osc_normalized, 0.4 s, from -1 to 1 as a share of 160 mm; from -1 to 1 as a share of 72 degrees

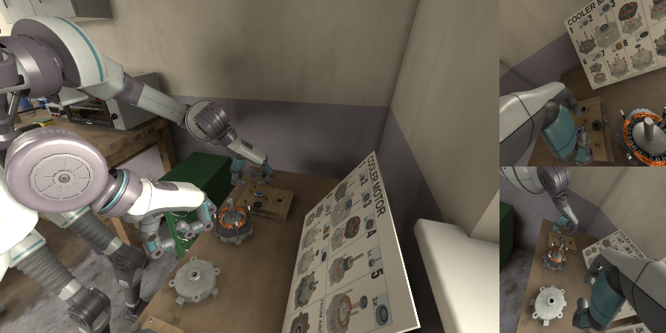R 592 -107 195, 0 0 -100, 58 82 1, 21, tips 24 29 134, 25 87 136, 8 54 93. L 622 237 95, -2 -2 -100, -95 -30 3, 24, tips 24 -27 133, 25 -88 135, 9 -55 93. Base. Camera 811 -359 535, -27 82 -51, 96 28 -4

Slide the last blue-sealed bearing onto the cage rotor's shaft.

[0.000, 0.000, 0.000, 0.000, 0.000, 0.000, 0.64, 0.000, 0.000, 0.000, 0.000, 0.000, 0.000, 0.000, 0.000, 0.000, 0.038, 0.175, -0.061, 0.002, 0.007, 0.182, 0.63, 0.000, -0.007, 0.000, -0.002, 0.007, 0.001, -0.006, 0.000, -0.001, 0.000, 0.000, 0.000]
